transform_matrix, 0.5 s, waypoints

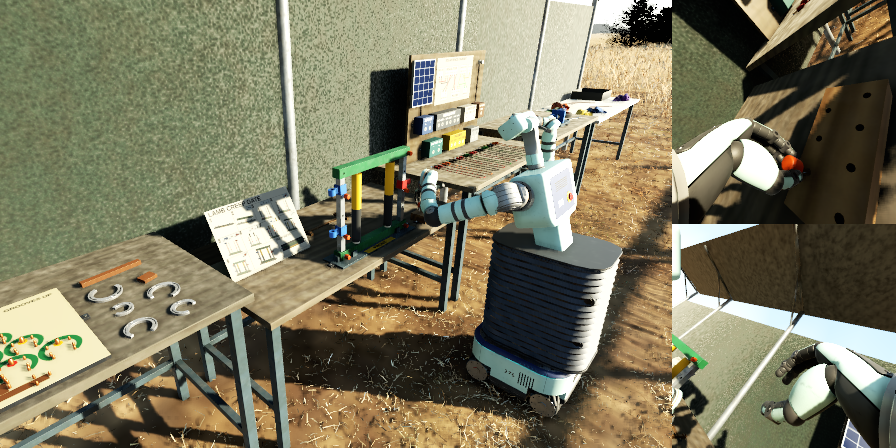R 376 -331 466, 56 69 -46, 39 27 88, 33, tips 13 16 104, 20 62 105, 5 62 105. L 647 47 80, 0 0 -100, -87 48 -1, 13, tips 13 -26 104, 20 -52 105, 5 -51 105. Base. Camera -469 1794 883, 64 -65 -41, -71 -70 -2
right matrix: -0.731 0.394 0.557 0.376 0.672 0.274 0.688 -0.331 0.118 0.878 -0.465 0.466; gripper: 0.033; thumb: 0.013 0.016 0.104; index: 0.020 0.062 0.105; middle: 0.005 0.062 0.105
left matrix: -0.484 -0.875 0.005 0.647 -0.875 0.484 -0.004 0.047 0.001 -0.006 -1.000 0.080; gripper: 0.013; thumb: 0.013 -0.026 0.104; index: 0.020 -0.052 0.105; middle: 0.005 -0.051 0.105
base: 0.000 0.000 0.000

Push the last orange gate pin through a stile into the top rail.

right index: 0.020 0.061 0.105; middle: 0.005 0.061 0.105
left matrix: -0.483 -0.875 0.005 0.647 -0.875 0.483 -0.003 0.047 0.000 -0.006 -1.000 0.134; gripper: 0.000; thumb: 0.014 -0.035 0.102; index: 0.019 -0.046 0.104; middle: 0.005 -0.047 0.103
